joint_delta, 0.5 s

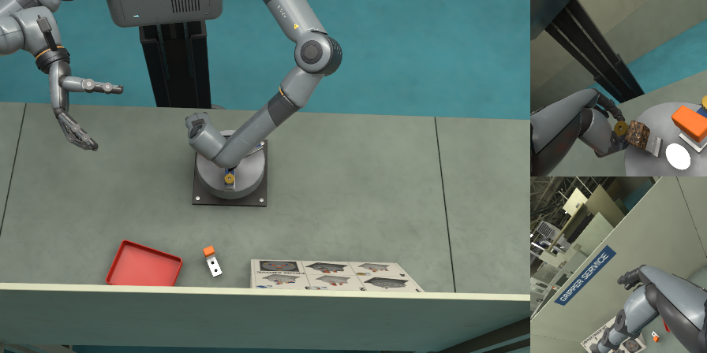R joints 29 64 11 128 -113 70 -62, 518 -136 628, 47 85 -22, 81 -52 -28, 96, tips 17 -13 122, 29 106 123, 6 107 125, -18 107 121. L joints 77 43 -107 92 -57 68 57, 342 58 147, -1 1 -100, 98 18 -1, 11, tips 15 -27 123, 25 -65 124, 6 -44 64, -13 -41 57. Torso joints 881. Camera 1108 42 1641, -38 10 -92, 15 99 5

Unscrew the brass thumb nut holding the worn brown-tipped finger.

R495500504499502499496500 L519458494482471552427502t499502500i500498500m500500499r500500500
